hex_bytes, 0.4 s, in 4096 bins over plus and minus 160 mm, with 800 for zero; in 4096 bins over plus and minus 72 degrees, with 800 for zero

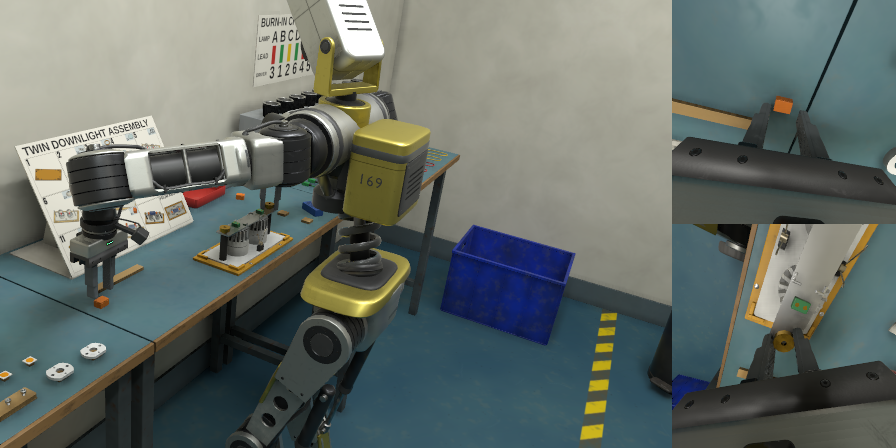R -97 618 1561, 0 100 0, -98 0 -18, 24. L -393 670 1132, 0 100 0, -38 0 -93, 34. Base. Camera 713, 5 38 92, 99 -13 0

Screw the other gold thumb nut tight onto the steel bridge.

7FE80080480E7F8D51FF0800800800800800800AFD800800800
